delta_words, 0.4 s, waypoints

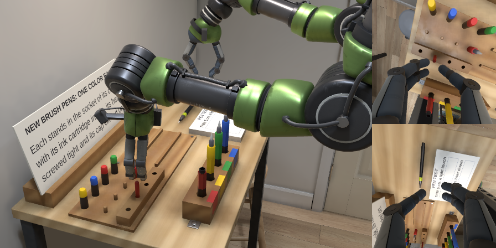R 55 446 1157, 0 100 -1, 100 0 -8, 30, tips 0 -24 145, 12 23 147, -12 23 146. L -92 493 729, -5 100 -7, 8 7 99, 17, tips 0 18 146, 12 -17 146, -12 -17 147. Base. Camera 585, 0 47 88, 100 -1 0

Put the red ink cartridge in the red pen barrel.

R right 0 open 1t500500500i500501500m500500500 L right 1 down 31 open 1t500500500i500500500m500500500 B500500500
